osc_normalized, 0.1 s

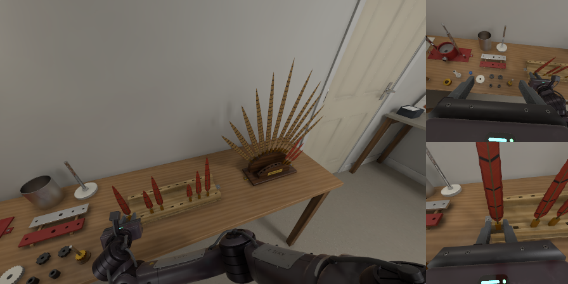R 552 166 51, 87 0 -50, 0 -100 0, 26. L 387 419 326, 71 0 -70, 0 -100 0, 100. Base. Head -20 35. Camera 136 -26 645, 76 -28 -58, -34 -94 0

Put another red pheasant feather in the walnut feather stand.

[-0.004, -0.004, -0.001, 0.000, 0.000, 0.000, 0.87, 0.000, 0.000, 0.000, 0.000, 0.000, 0.000, -0.82, 0.000, 0.000, 0.000, 0.000, 0.000]
